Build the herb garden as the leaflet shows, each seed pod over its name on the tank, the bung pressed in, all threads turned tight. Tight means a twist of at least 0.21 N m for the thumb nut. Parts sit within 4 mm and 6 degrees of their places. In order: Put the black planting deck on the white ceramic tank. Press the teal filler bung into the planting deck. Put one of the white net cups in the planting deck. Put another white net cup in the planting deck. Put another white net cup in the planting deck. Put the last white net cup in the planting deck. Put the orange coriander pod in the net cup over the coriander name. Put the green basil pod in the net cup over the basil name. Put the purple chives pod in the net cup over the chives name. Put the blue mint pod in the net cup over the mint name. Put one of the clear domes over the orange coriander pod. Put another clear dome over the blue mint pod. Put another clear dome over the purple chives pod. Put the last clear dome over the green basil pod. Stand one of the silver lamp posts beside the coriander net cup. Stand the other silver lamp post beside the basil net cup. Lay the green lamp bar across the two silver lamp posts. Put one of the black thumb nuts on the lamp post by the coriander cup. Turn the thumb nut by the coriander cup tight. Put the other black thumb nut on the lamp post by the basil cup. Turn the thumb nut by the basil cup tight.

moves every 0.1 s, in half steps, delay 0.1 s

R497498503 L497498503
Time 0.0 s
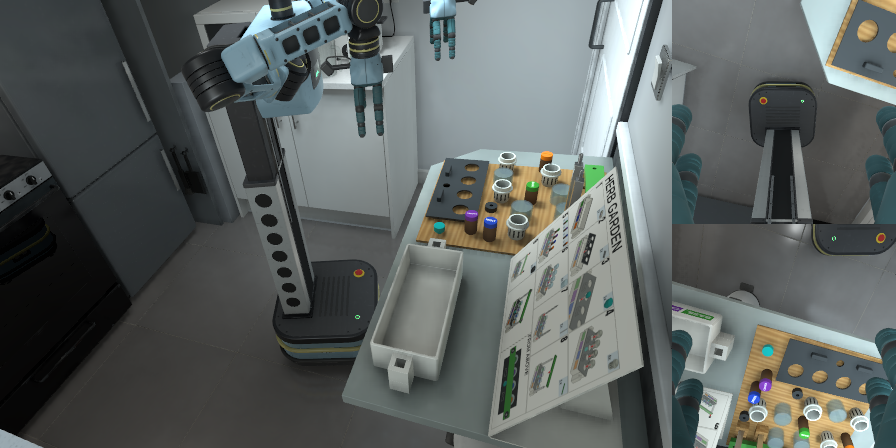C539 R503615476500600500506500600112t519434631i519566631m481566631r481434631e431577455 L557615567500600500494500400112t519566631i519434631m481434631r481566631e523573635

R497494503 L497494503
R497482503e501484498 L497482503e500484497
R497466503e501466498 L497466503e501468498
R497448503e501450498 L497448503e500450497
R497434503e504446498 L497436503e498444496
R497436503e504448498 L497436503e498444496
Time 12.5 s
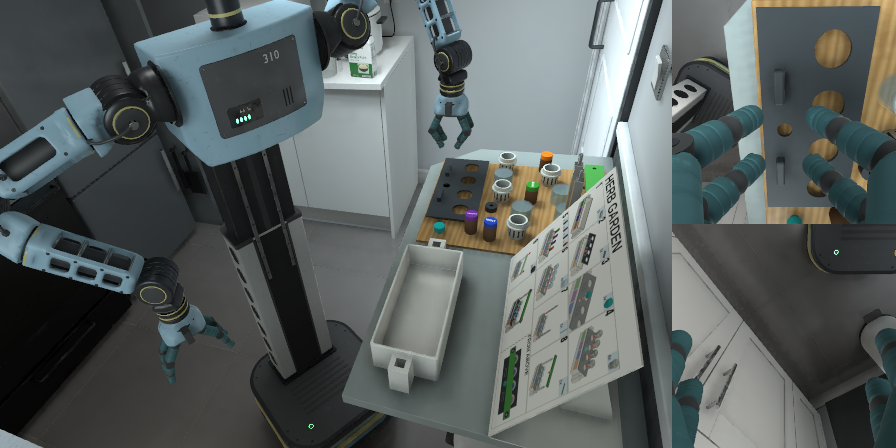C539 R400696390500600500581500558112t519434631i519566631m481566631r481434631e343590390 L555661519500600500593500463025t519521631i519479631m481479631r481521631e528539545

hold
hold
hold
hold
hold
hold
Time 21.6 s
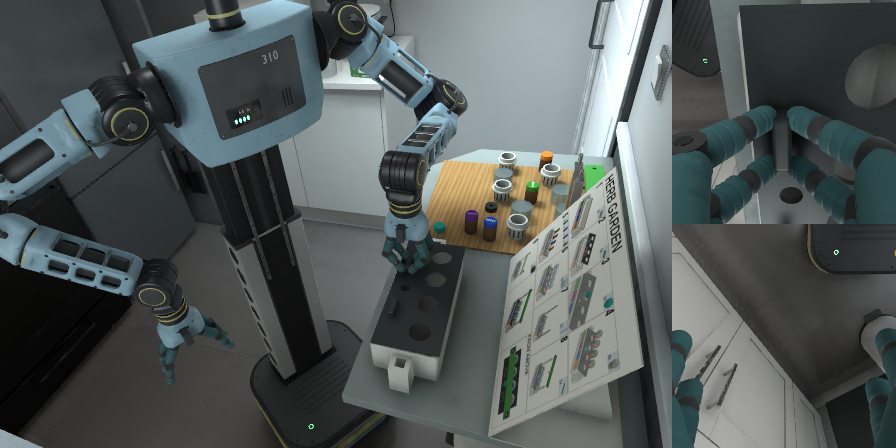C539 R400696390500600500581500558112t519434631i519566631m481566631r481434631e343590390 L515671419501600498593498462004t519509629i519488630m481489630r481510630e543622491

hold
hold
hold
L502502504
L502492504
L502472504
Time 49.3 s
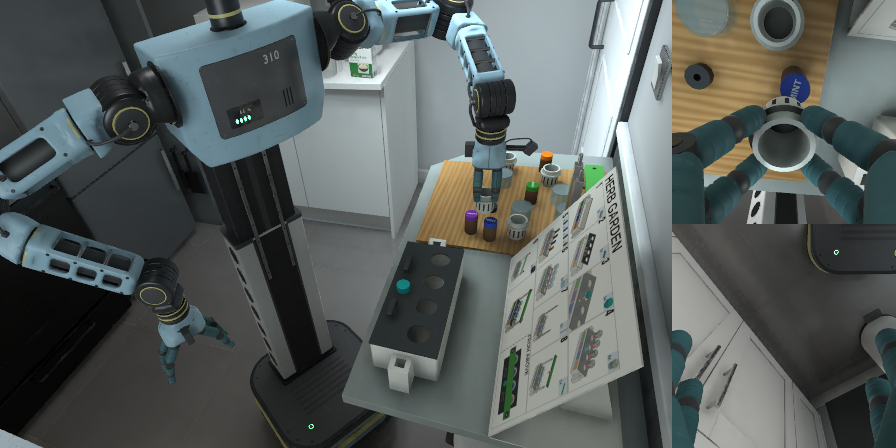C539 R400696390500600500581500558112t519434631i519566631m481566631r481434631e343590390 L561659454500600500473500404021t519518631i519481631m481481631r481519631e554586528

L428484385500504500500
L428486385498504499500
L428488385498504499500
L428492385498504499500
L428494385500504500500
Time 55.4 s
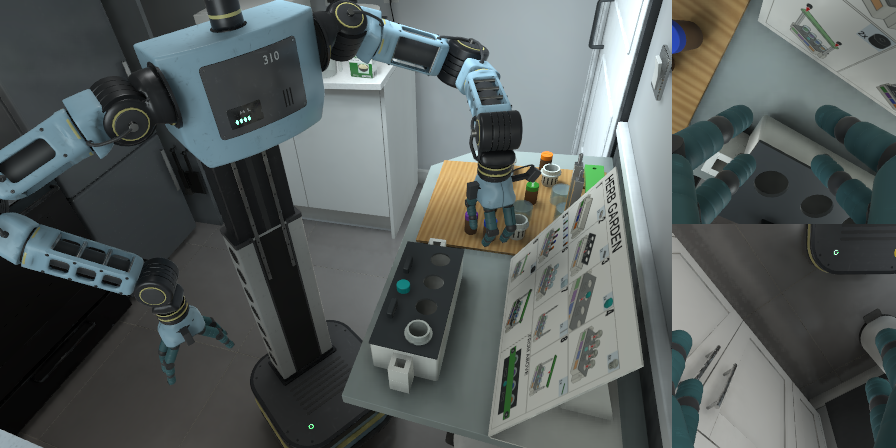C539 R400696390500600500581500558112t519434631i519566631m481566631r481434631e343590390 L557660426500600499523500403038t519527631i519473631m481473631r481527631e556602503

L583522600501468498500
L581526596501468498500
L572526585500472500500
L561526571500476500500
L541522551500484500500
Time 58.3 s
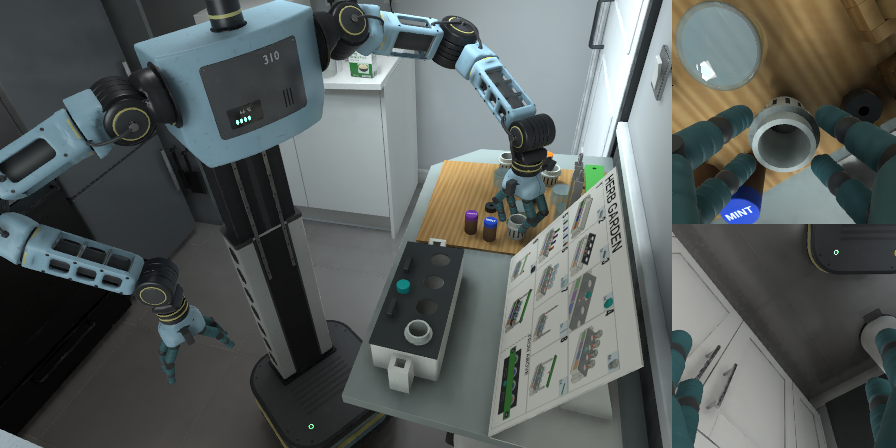C539 R400696390500600500581500558112t519434631i519566631m481566631r481434631e343590390 L581679454500600500553500415038t519527631i519473631m481473631r481527631e554597520

Lt500487500i500512500m500512500r500488500
hold
L499498502t500494499i500506500m500506500r500494500
Lt500496498i500507498m500507498r500494498
Lt500494497i500510496m500511496r500490496
Lt500493498i500511496m500512496r500489496
Lt499492498i500512496m500512496r500488496
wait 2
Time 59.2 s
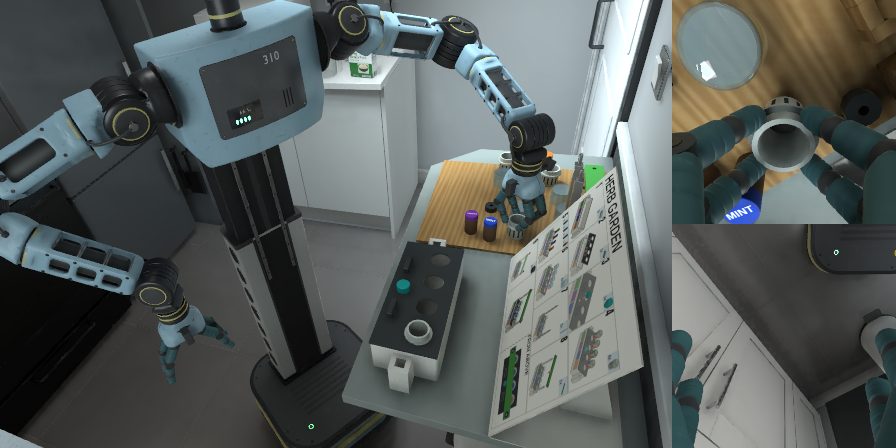C539 R400696390500600500581500558112t519434631i519566631m481566631r481434631e343590390 L581679454500600500553500415021t519518631i519481631m481481631r481519631e555597520

hold
L499484502
L495468496500502500500
L486444477500508500500
L471430451500518500500
L454428421500526500500
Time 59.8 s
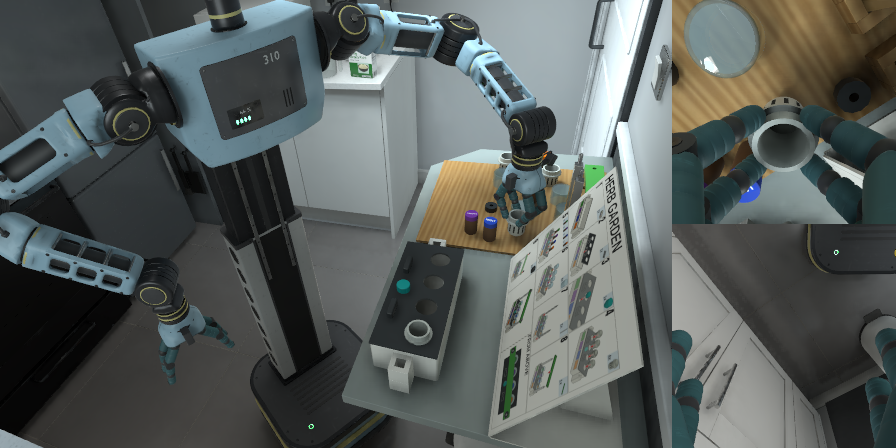C539 R400696390500600500581500558112t519434631i519566631m481566631r481434631e343590390 L580673451500600500550500414021t519517631i519481631m481481631r481519631e555596521

L442438402500534500500t500491497i500514495m500514495r500486495
L431450390500538500500i500515495m500515495
L424460389500540500500
L417466391500542500500
L411472395500542500500t499493497i500512496m500512496r500488496
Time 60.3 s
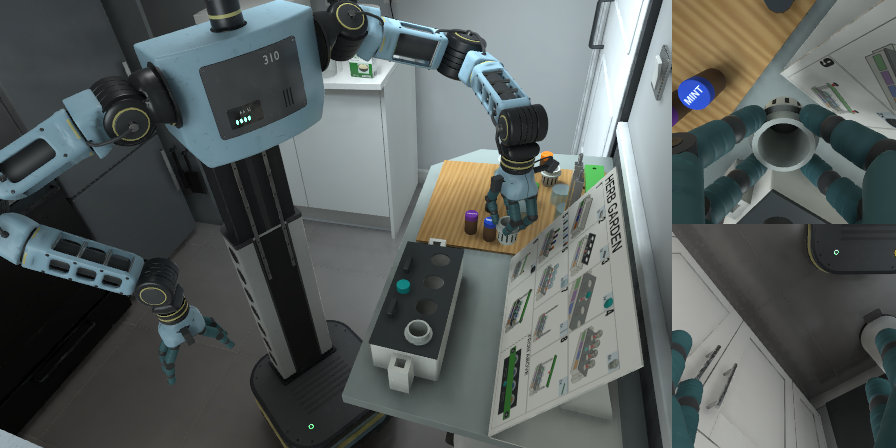C539 R400696390500600500581500558112t519434631i519566631m481566631r481434631e343590390 L567662430500600500527500404020t520517631i519481631m481481631r481519631e556601508

L403476398500542500500
L399480403498542499500
L395484407497542500500
L391486412497544500500
L386490418499542502500
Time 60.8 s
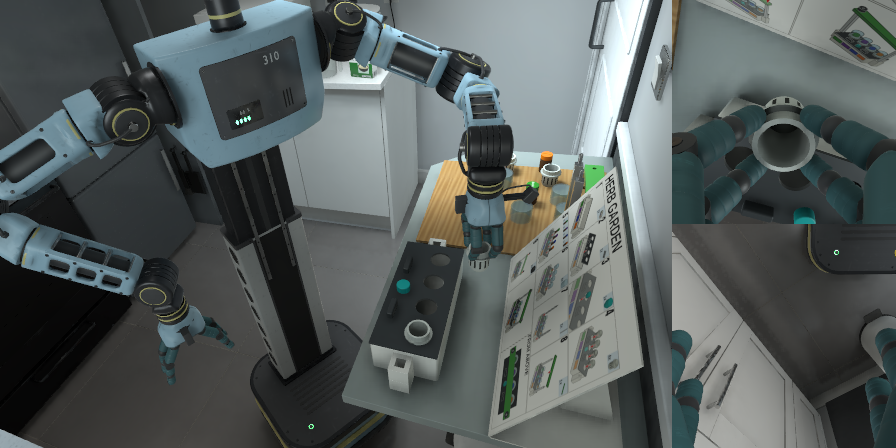C539 R400696390500600500581500558112t519434631i519566631m481566631r481434631e343590390 L546658409500600500496500400020t519518631i519481631m481481631r481519631e553606487

L385496425500542500500
L394500436499536502500
L410506449499530502500
L434510467499522502500t499491497i500515495m500514495r500485495
L458512482497514500500t499490497m500515495
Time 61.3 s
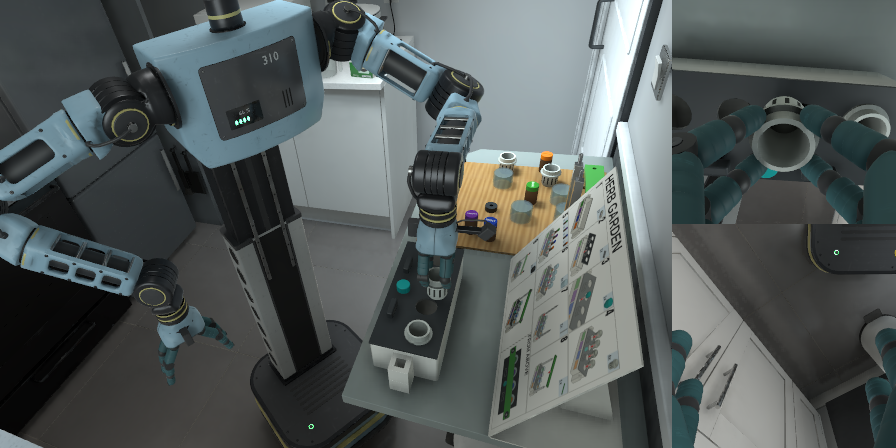C539 R400696390500600500581500558112t519434631i519566631m481566631r481434631e343590390 L523658394500600501469500405020t519518631i519481631m481481631r481519631e545607469

L480508493497508500500
hold
hold
hold
hold
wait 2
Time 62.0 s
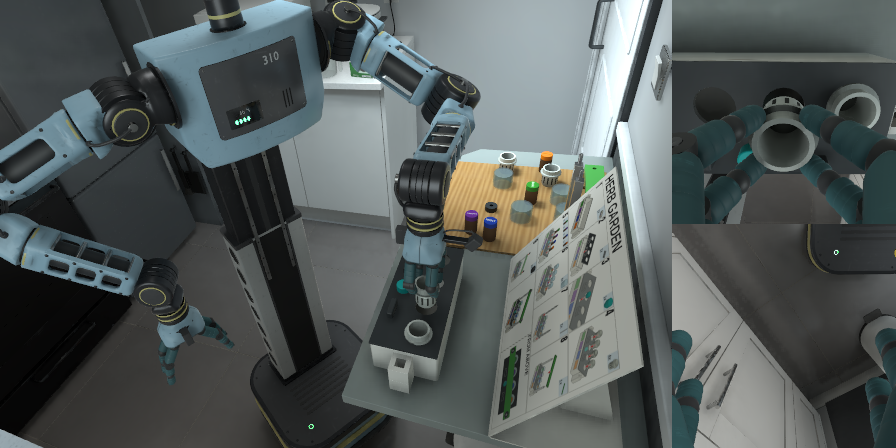C539 R400696390500600500581500558112t519434631i519566631m481566631r481434631e343590390 L519659392500600500464499407020t519517631i519481631m481481631r481519631e543608465

L502500504
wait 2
L502508504
L502520504
L502538504
L500550503
L500550503
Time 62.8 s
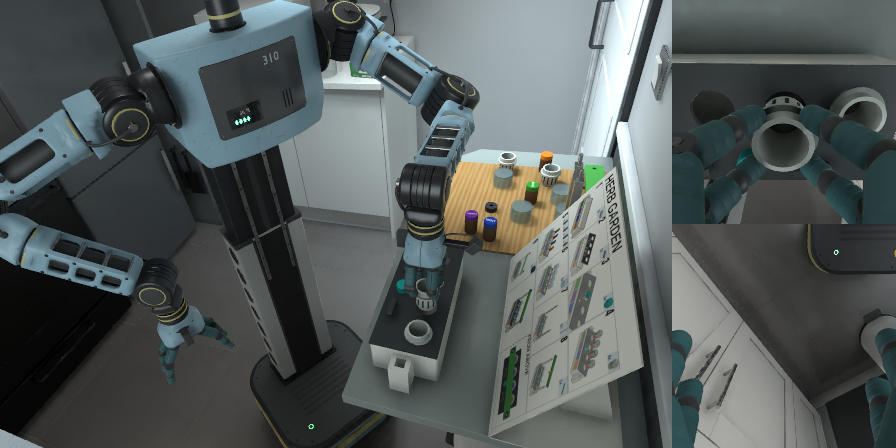C539 R400696390500600500581500558112t519434631i519566631m481566631r481434631e343590390 L520662392500600500464500407020t519517631i519481631m481481631r481519631e543609466

L500544503i500516494m500516494r500484494
L502532504t499489496i500517493m500517493r500483494
L500520503
L500510503
hold
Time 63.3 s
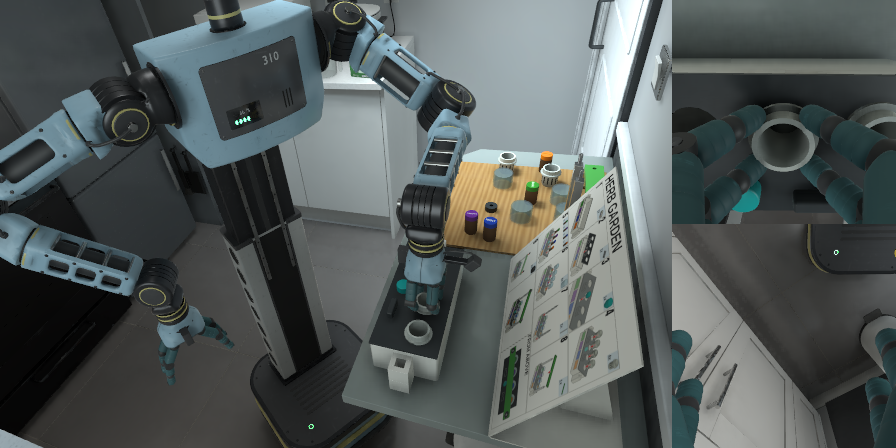C539 R400696390500600500581500558112t519434631i519566631m481566631r481434631e343590390 L520671392500600500464500407020t519517631i519481631m481481631r481519631e541612466

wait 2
Lt499491497i500515495m500515495r500485495
L502498504t499498499i500506498m500506498r500494498
Lt499506500i500497500m500497500r500503500
L500494503t499508500i500493500m500493500r500507500
L500484503t500509500i500492500m500492500r500508500
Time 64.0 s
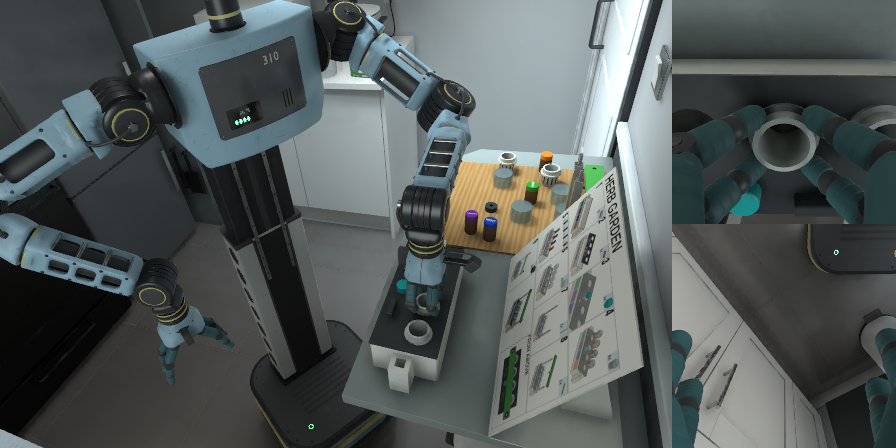C539 R400696390500600500581500558112t519434631i519566631m481566631r481434631e343590390 L520671392500600500464500407022t519519631i519481631m481481631r481520631e541612466

L503466505i500493500m500493500r500507500
L513446522i500497500m500497500r500503500
L525430545
L541438578
L558454605
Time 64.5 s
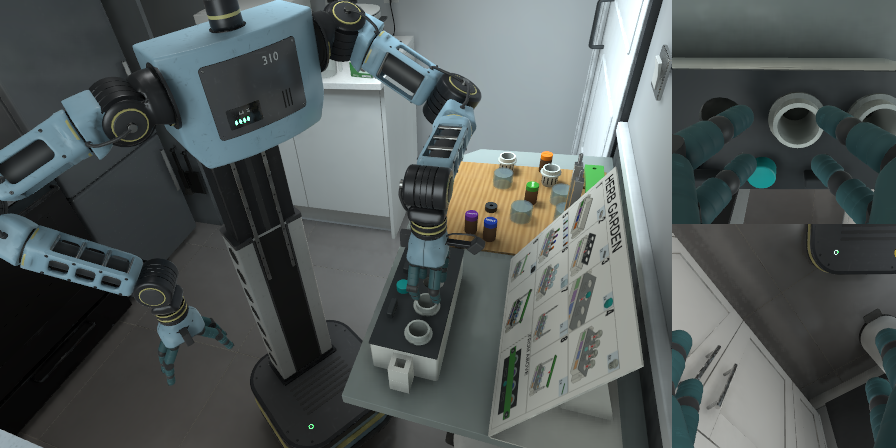C539 R400696390500600500581500558112t519434631i519566631m481566631r481434631e343590390 L521664395500600499464499407038t519527631i519473631m481473631r481527631e544610469

L567472621
L570484627
L570492627
L569496628
L571498629
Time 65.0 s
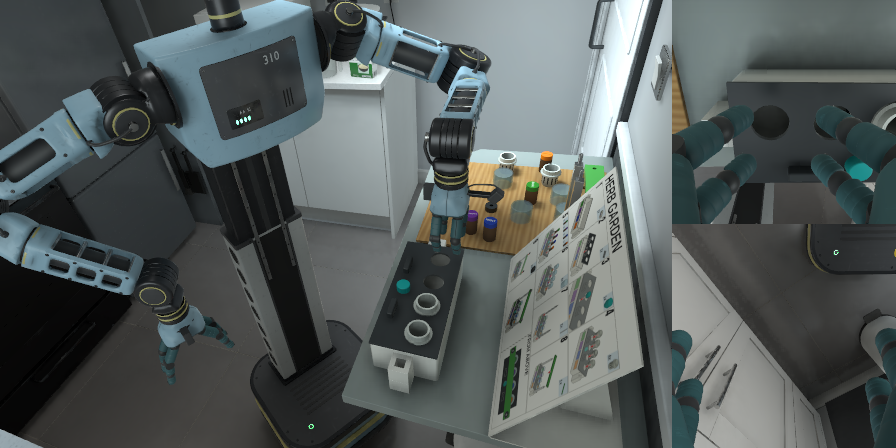C539 R400696390500600500581500558112t519434631i519566631m481566631r481434631e343590390 L537657420500600498464498407038t519528631i519473631m481473631r481527631e555604493

L571500629503500500500
L571504629
L570504627
L570506627
L569506625
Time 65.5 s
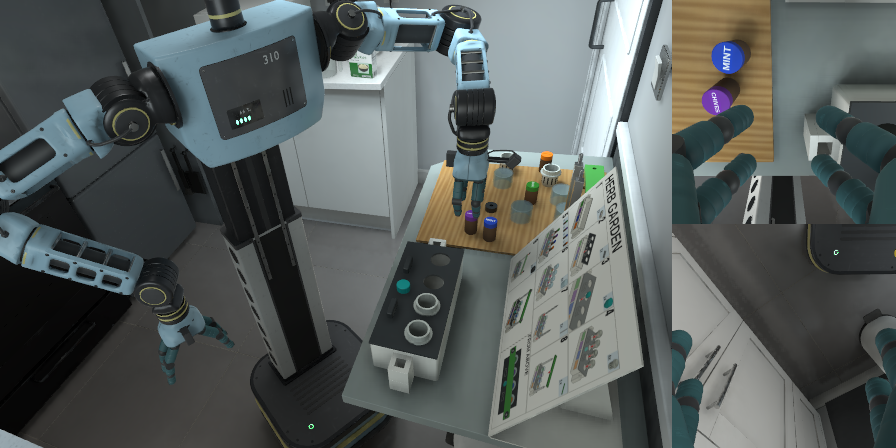C539 R400696390500600500581500558112t519434631i519566631m481566631r481434631e343590390 L552657447500600499464499407038t519528631i519473631m481473631r481527631e556591521

L569508625
L569508625
L569510625
L569512625
L568512627
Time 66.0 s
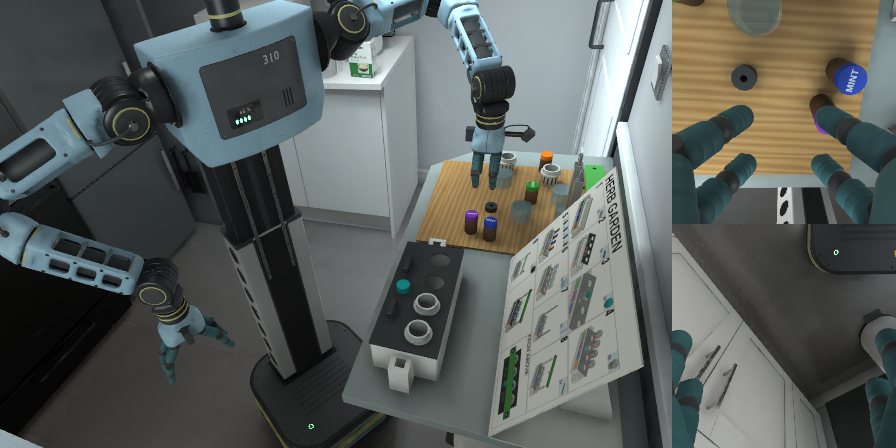C539 R400696390500600500581500558112t519434631i519566631m481566631r481434631e343590390 L567660473500600499464499407038t519528631i519473631m481473631r481527631e549572539

L569514625
L569514625
L567516624
L567518624
L567520621
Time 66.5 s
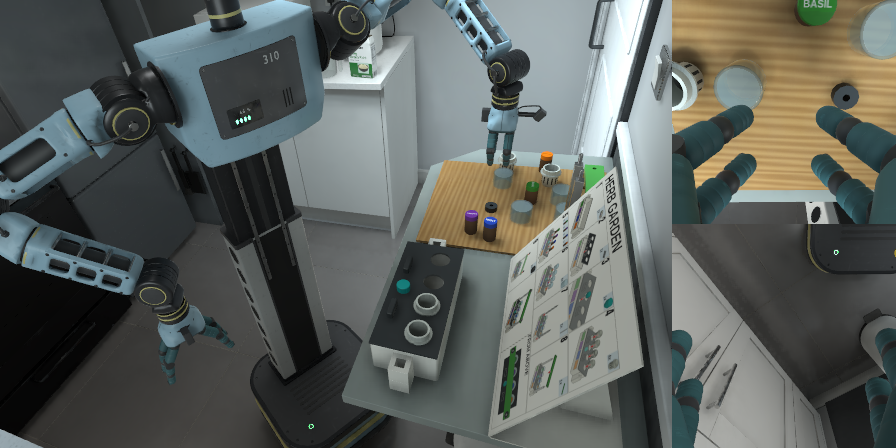C539 R400696390500600500581500558112t519434631i519566631m481566631r481434631e343590390 L582663500500600499464499407038t519528631i519473631m481473631r481527631e542561544

L559522609
L550522593
L535520567
L522516542
L511510520
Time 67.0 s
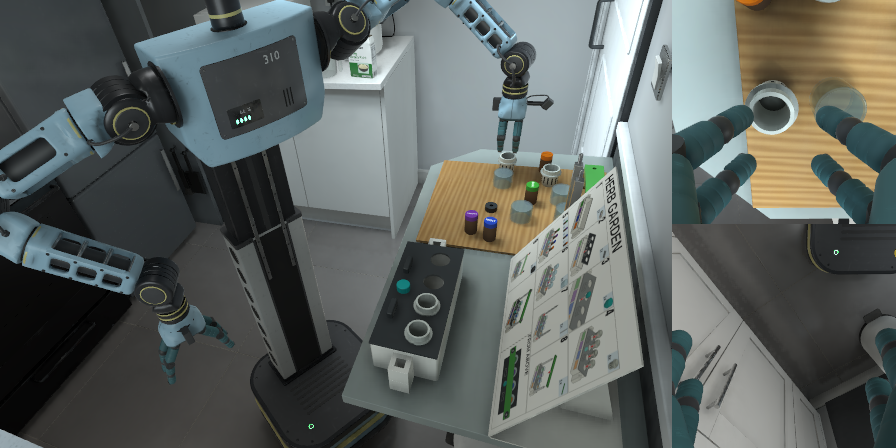C539 R400695390500600500581500558112t519434631i519566631m481566631r481434631e343590390 L594668520500600499464499407038t519528631i519473631m481473631r481527631e542562545

hold
hold
hold
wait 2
L496500499
hold
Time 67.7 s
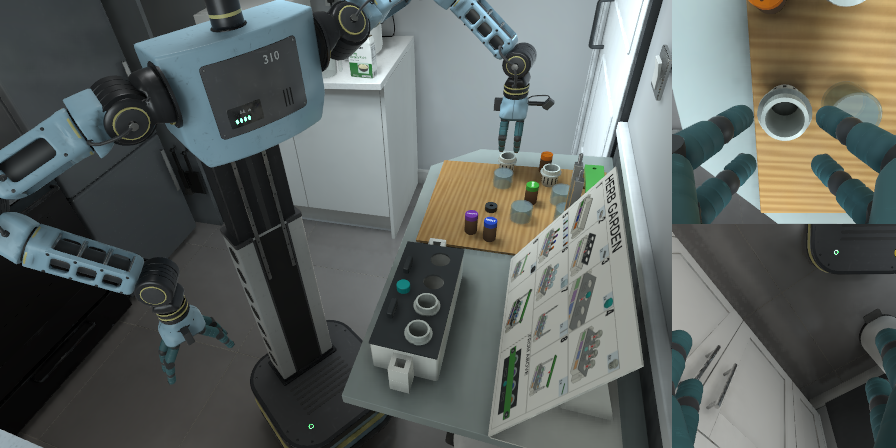C539 R400696390500600500581500558112t519434631i519566631m481566631r481434631e343590390 L595669521500600500464500407038t519528631i519473631m481473631r481527631e542563545

hold
hold
L497512500
L496526502
L497542503
L499550502
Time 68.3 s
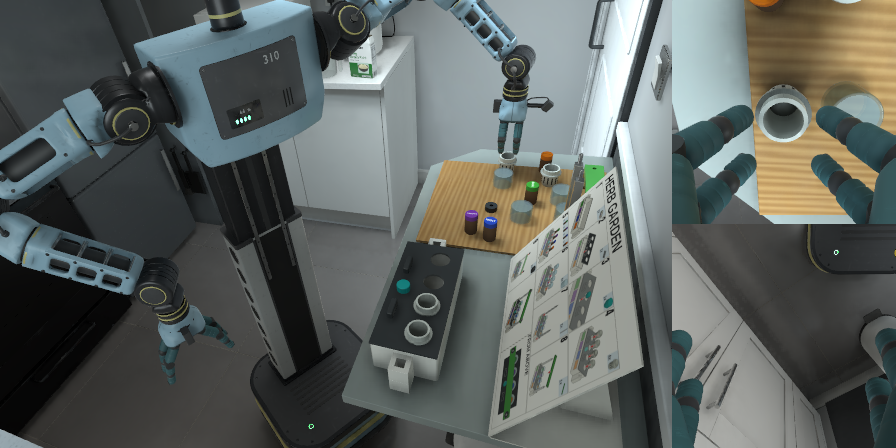C539 R400696390500600500581500558112t519434631i519566631m481566631r481434631e343590390 L594671521500600500464500407038t519528631i519473631m481473631r481527631e543564544

L499544502
L497532500
L497516500
hold
hold
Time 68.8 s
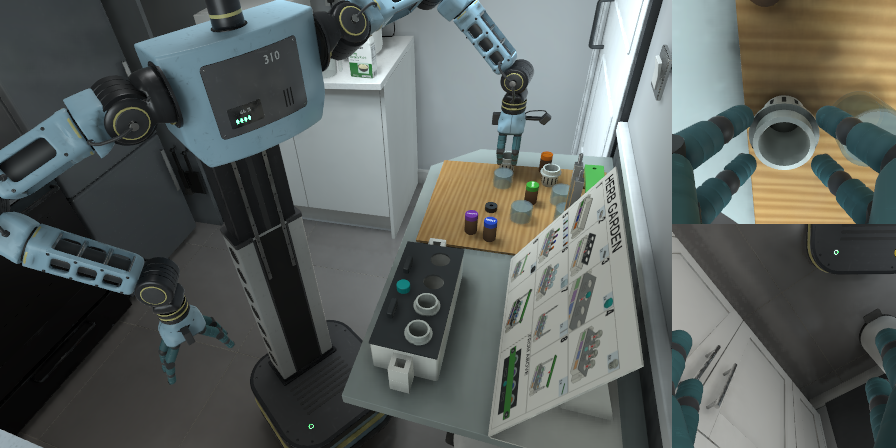C539 R400695390500600500581500558112t519434631i519566631m481566631r481434631e343590390 L594679521500600500464500407038t519528631i519473631m481473631r481527631e546569542

hold
Lt500489500i500512500m500512500r500488500
hold
Lt500489500r500489500
Lt500498499i500505498m500505498r500494498
Lt500495498i500511496m500511496r500489496
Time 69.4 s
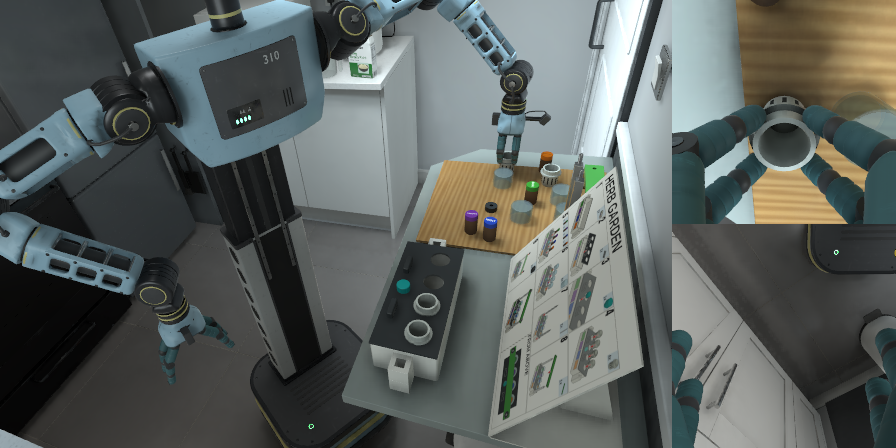C539 R400696390500600500581500558112t519434631i519566631m481566631r481434631e343590390 L594679521500600500464500407022t519519631i519481632m481481632r481519632e546569542

Lt500491496i500517493m500517493r500484493
Li500516494m500516494
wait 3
L498486499
L498468499
L497436497e477468520
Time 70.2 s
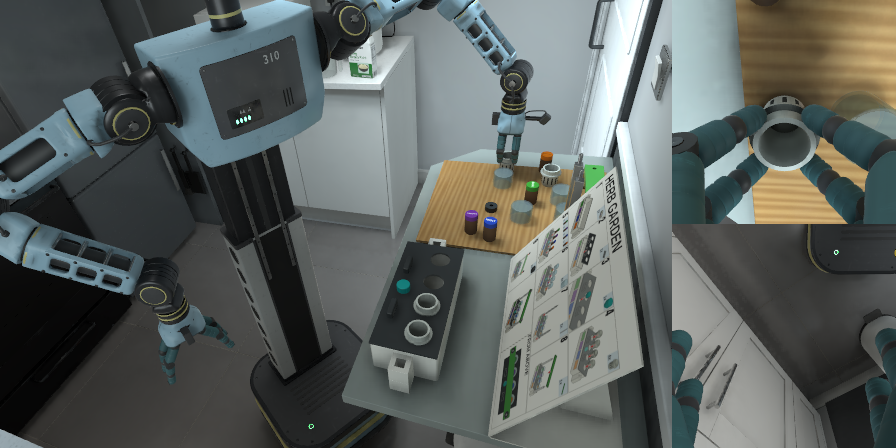C539 R400696390500600500581500558112t519434631i519566631m481566631r481434631e343590390 L594678521500600500464500407021t519518630i519481631m481482631r481519631e545569542

L494410492
L479402469
L461408440
L445426413
L437442398
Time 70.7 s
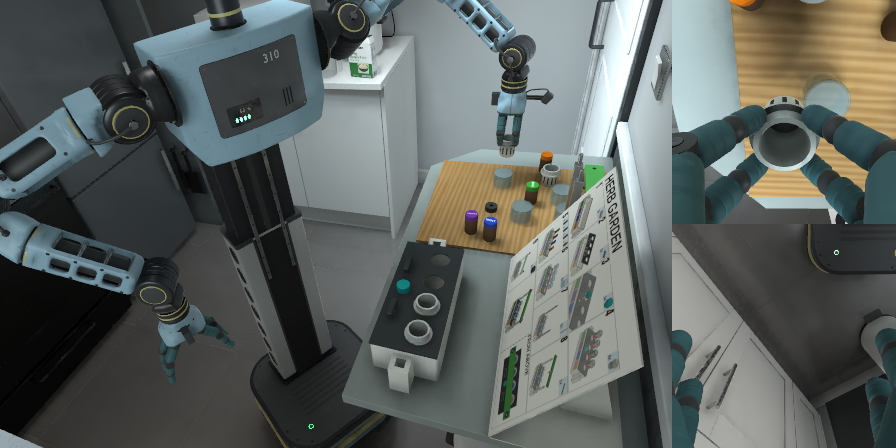C539 R400695390500600500581500558112t519434631i519566631m481566631r481434631e343590390 L591661515501600500464500407021t519518630i519481631m481482631r481519631e540560547

L434458390
L432470386
L429480383
L428484385
L428488385
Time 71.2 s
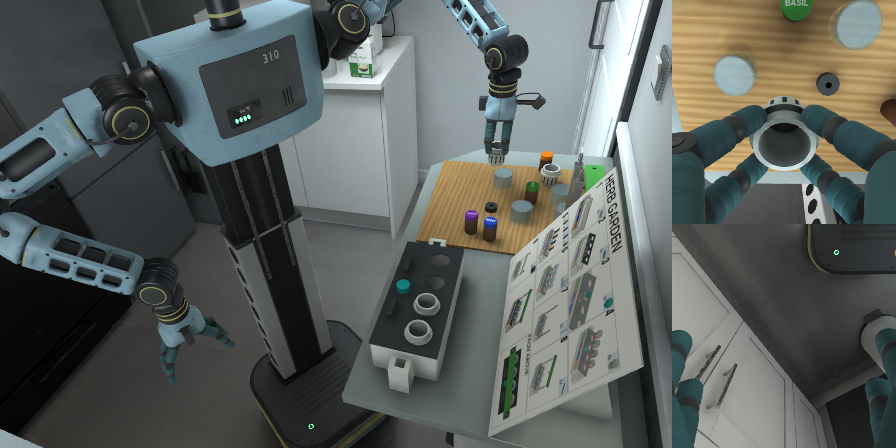C539 R400696390500600500581500558112t519434631i519566631m481566631r481434631e343590390 L577653492501600500464500407021t519518630i519481631m481482631r481519631e540557546

L428490385
L429494383
L429496383
L430498385
L430500385
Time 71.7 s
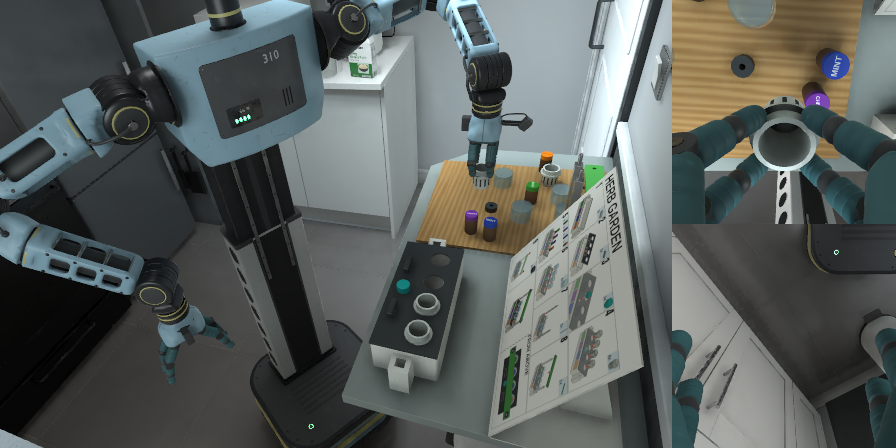C539 R400696390500600500581500558112t519434631i519566631m481566631r481434631e343590390 L561651467500600500464500407021t519518630i519481631m481482631r481519631e548569539

L430502385
L429504383e529612399
L429506383
L428508385
L428510385
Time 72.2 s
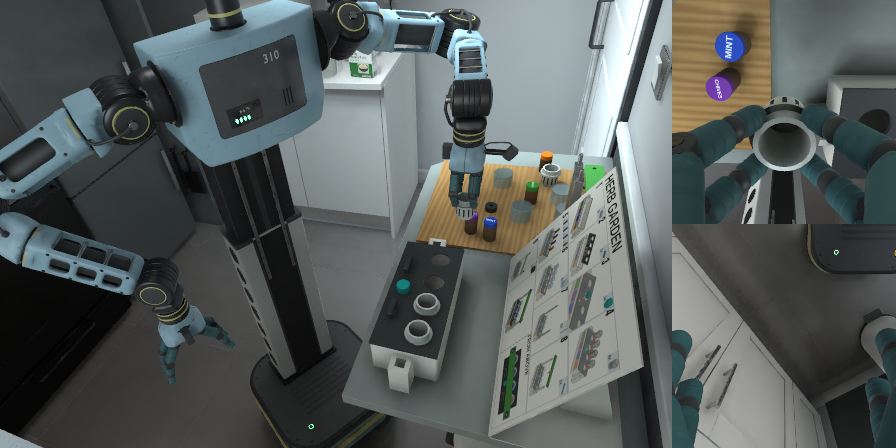C539 R400696390500600500581500558112t519434631i519566631m481566631r481434631e343590390 L548652444500600500464500407021t519518630i519481631m481482631r481519631e556593520

L428510385
L429514386
L432516392
L439518402
L449518419
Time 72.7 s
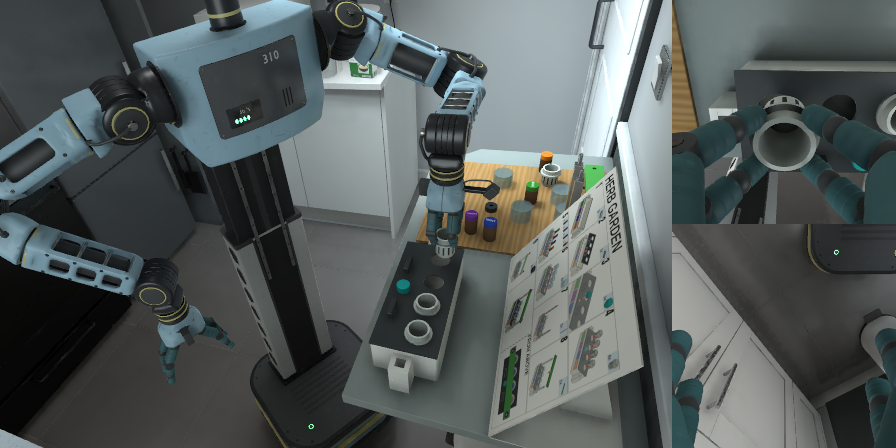C539 R400696390500600500581500558112t519434631i519566631m481566631r481434631e343590390 L532656417500600501464501407021t519518630i519481631m481482631r481519631e553608493

L463518445
L478516468
L490512487
hold
hold
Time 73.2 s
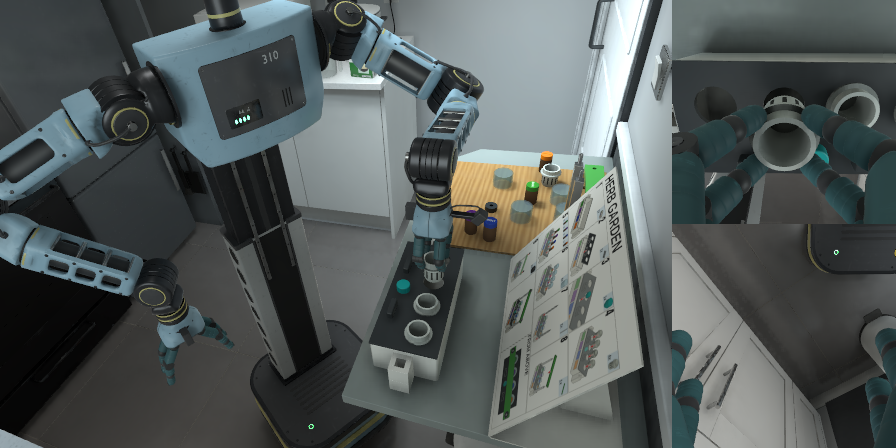C539 R400696390500600500581500558112t519434631i519566631m481566631r481434631e343590390 L525659407500600500464500407021t519518630i519481631m481482631r481519631e548611480

L500500503
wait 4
L502500504
hold
L502498504
hold
hold
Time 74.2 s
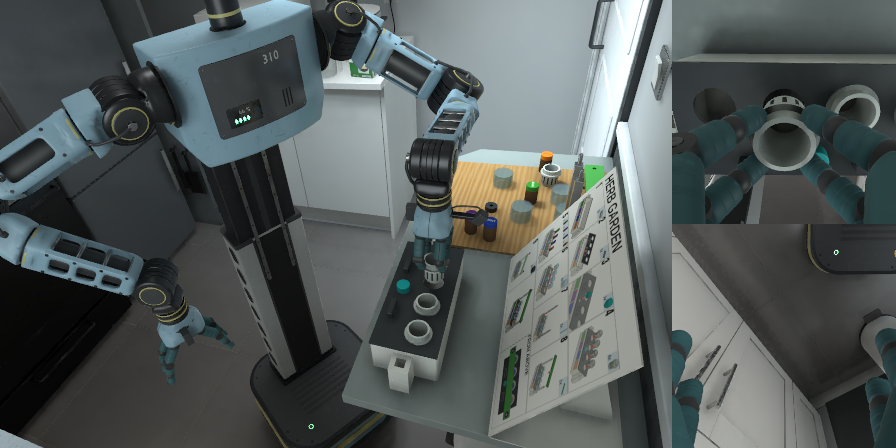C539 R400696390500600500581500558112t519434631i519566631m481566631r481434631e343590390 L526659407500600500464500407021t519518630i519481631m481482631r481519631e548611480

L499508504
L499520504
L499538504
L499550504
L500552503
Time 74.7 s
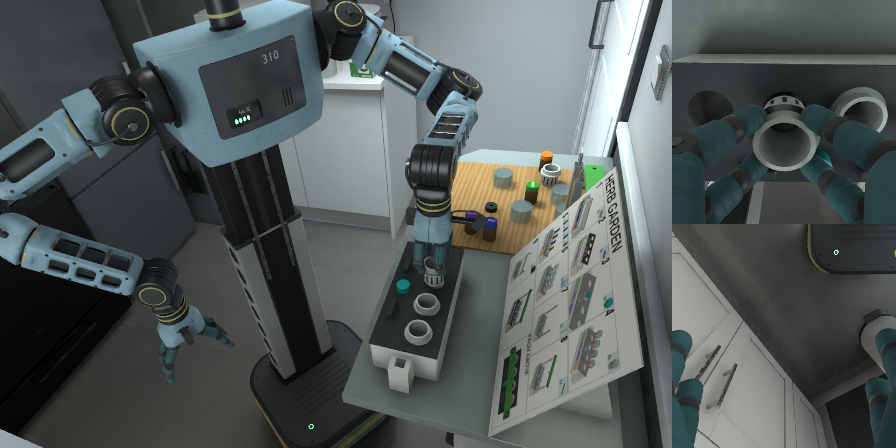C539 R400696390500600500581500558112t519434631i519566631m481566631r481434631e343590390 L525663408500600500464500407021t519518630i519481631m481482631r481519631e548612481

L500544503
L500532503
L500520503
L499510504
L500504503
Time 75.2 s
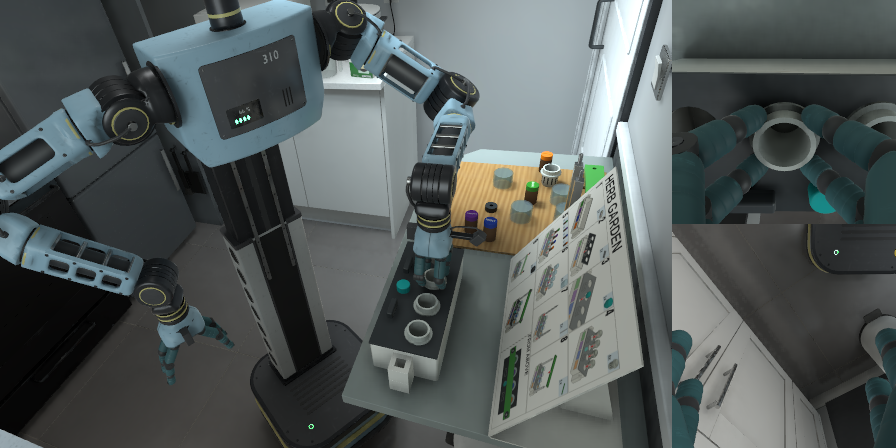C539 R400696390500600500581500558112t519434631i519566631m481566631r481434631e343590390 L526671408500600500464500407021t519518630i519481631m481482631r481519631e546615481

hold
L500500503
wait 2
L500498503t499493498i500514495m500514495r500486495
Lt499499499i500506497m500505497r500494497
L500496503t499505500i500496499m500496499r500504499
L500494503t499507501i500493500m500492500r500507500
L500484503t499508501i500491501m500491501r500508501
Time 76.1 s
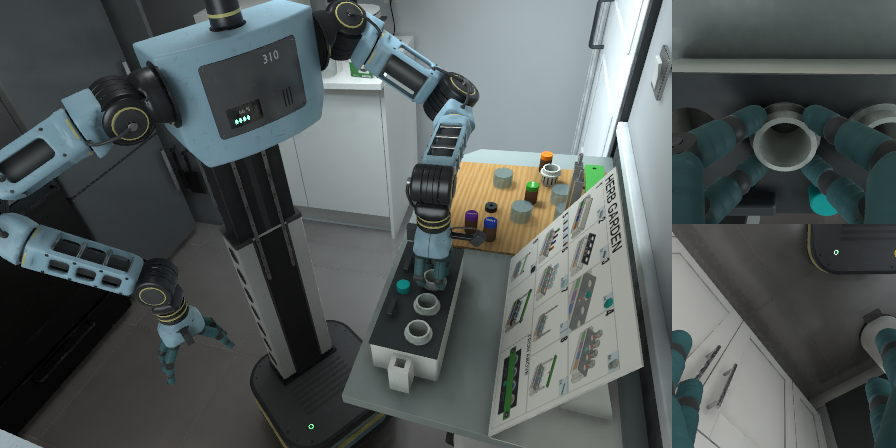C539 R400696390500600500581500558112t519434631i519566631m481566631r481434631e343590390 L526671408500600500464500407022t519520630i519481630m481481630r481520631e546615482

L503470505500498500500i500493501m500493501
L516448519i500496500r500503500
L532430536500496500500i500499500m500499500
L556430561500496500500
L576442581500494500500
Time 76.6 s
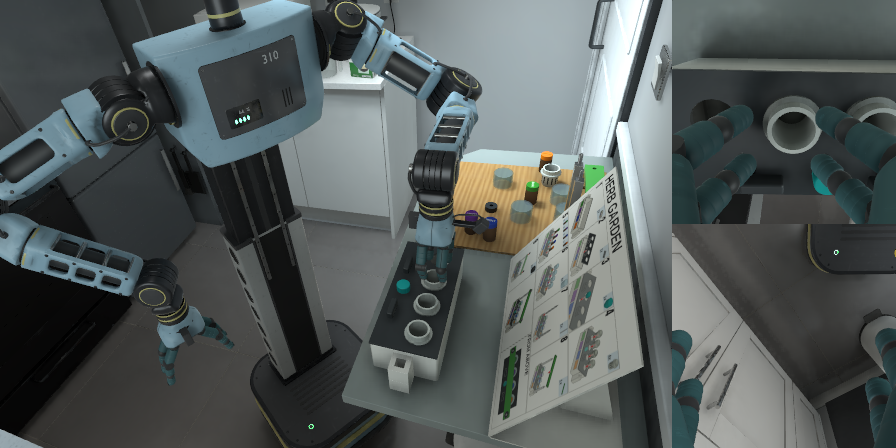C539 R400696390500600500581500558112t519434631i519566631m481566631r481434631e343590390 L528664410500600500465500406038t518527631i519473631m481473631r481527631e549612484

L588460594500494500500
L593474601502492501500
L594484602502492501500
L594492602503492500500
L594496602501492498500
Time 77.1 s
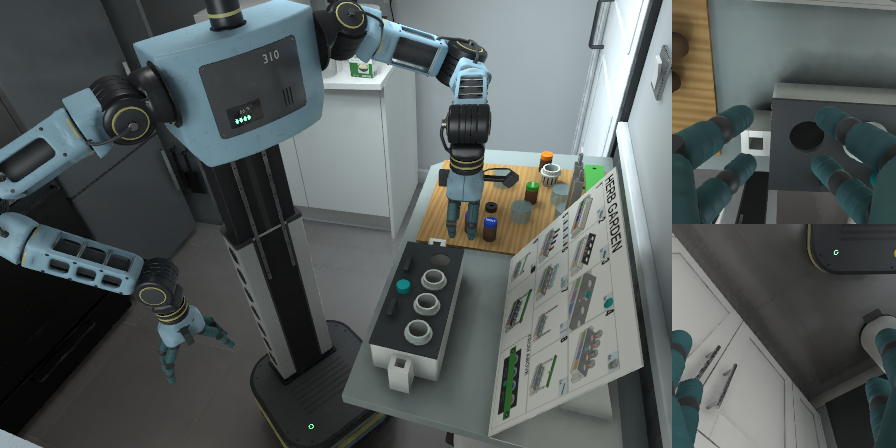C539 R400696390500600500581500558112t519434631i519566631m481566631r481434631e343590390 L545655428500600499470499405038t518527631i519473631m481473631r481527631e556602504

L594500602501492498500
L594504602501492498500
L594506602500492500500
L593508601500492500500
L593510601500492500500
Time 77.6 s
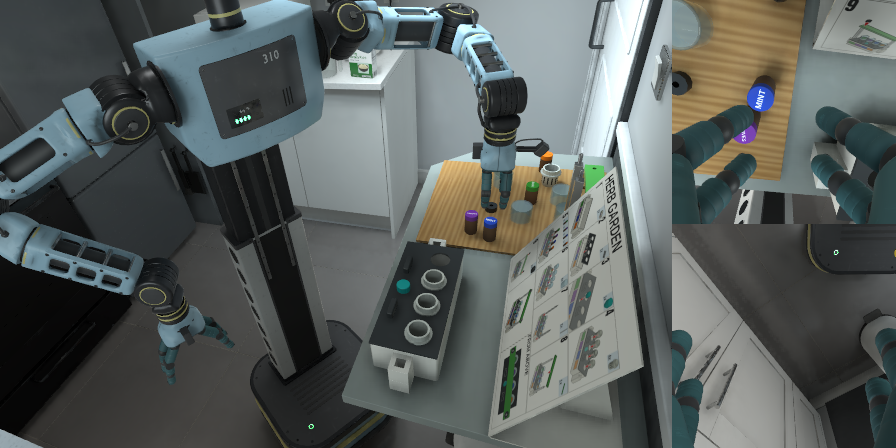C539 R400696390500600500581500558112t519434631i519566631m481566631r481434631e343590390 L564655447500600500475500403038t518527631i519473631m481473631r481527631e555589524

L594512599501492498500
L593514601501492498500
L593516601501492498500
L591518600501492498500
L591520600501492498500
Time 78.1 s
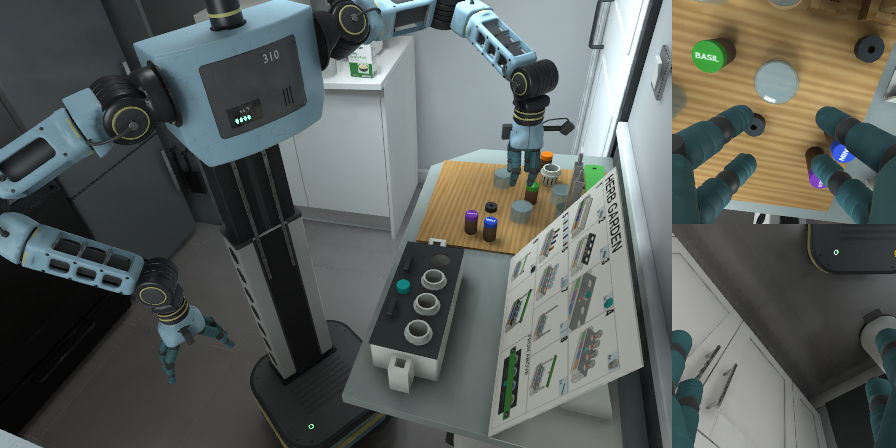C539 R400696390500600500581500558112t519434631i519566631m481566631r481434631e343590390 L586658470500600500481499402038t518528631i519473631m481473631r481527631e552578534

L592522598501492498500
L591524597501492498500
L587528596501494498500
L576528586501494498500
L564528573501494498500
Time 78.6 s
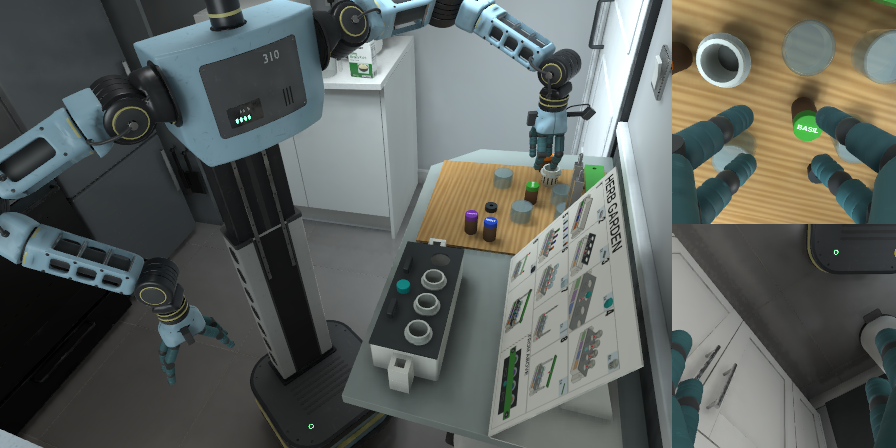C539 R400696390500600500581500558112t519434631i519566631m481566631r481434631e343590390 L606663491499600500487500401038t518527631i519473631m481473631r481527631e552578534

L544524551
L526520531
L511512515
hold
hold
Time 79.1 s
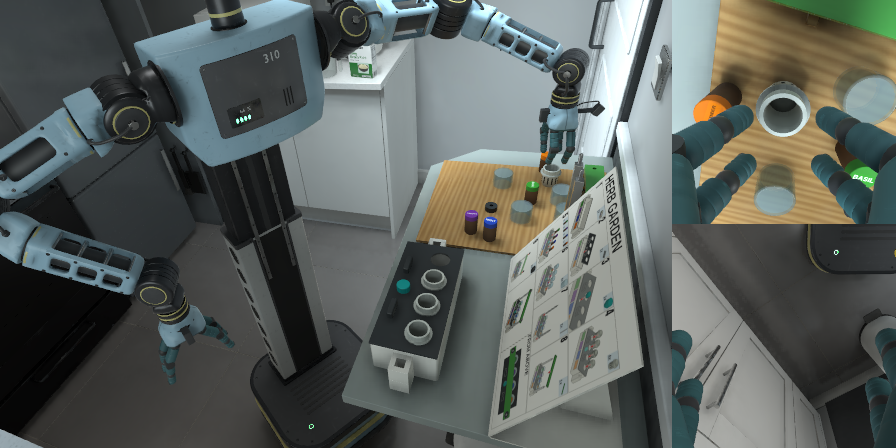C539 R400695390500600500581500558112t519434631i519566631m481566631r481434631e343590390 L616669501499600500490500401038t518527631i519473631m481473631r481527631e553583531

hold
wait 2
L496498499
hold
L496498499
hold
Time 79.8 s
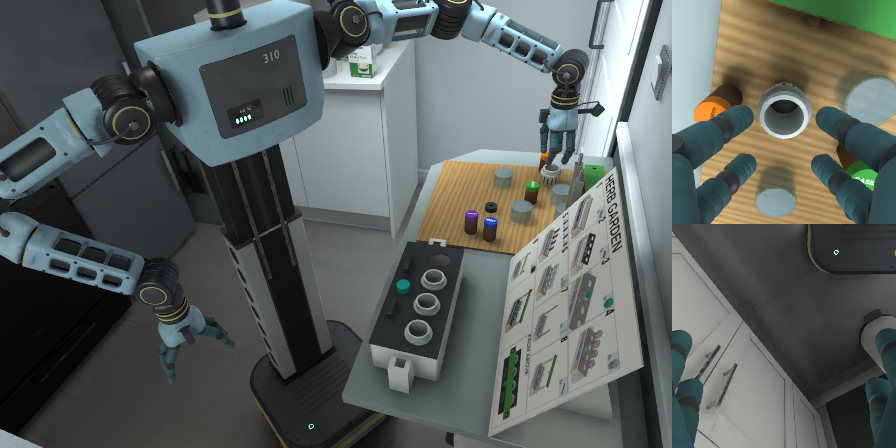C539 R400696390500600500581500558112t519434631i519566631m481566631r481434631e343590390 L616669501500600500490500401038t518527631i519473631m481473631r481527631e553583531

hold
L499512502
L500528503
L499544502
L499550502
L499544502
